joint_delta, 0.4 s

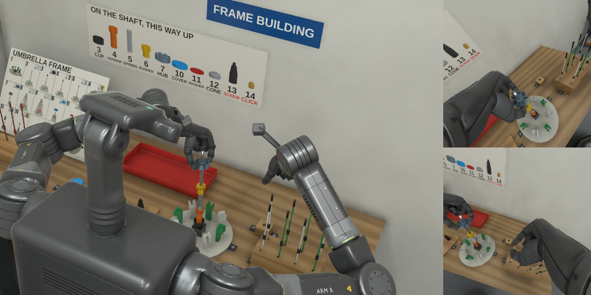R joints 66 42 -41 116 59 -89 67, 496 -129 349, 1 41 -91, 100 -5 -1, 5, tips 15 32 124, 16 61 125, 6 44 74, -10 40 66, -21 39 59. L joints 74 37 -62 95 69 -68 35, 552 84 275, -11 -24 -96, -92 39 0, 25, tips 15 -20 124, 15 -74 126, 6 -45 63, -10 -43 55, -22 -42 51. Torso joints 276. Base. Camera -572 -457 1247, 74 32 -59, 44 -90 6

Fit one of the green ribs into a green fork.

R449566482471490548370501t500500500i499501500m500500499r500500500l500500500 L513520518494526487485506t500504500i500497500m500502507r500502506l500502505 B500500500
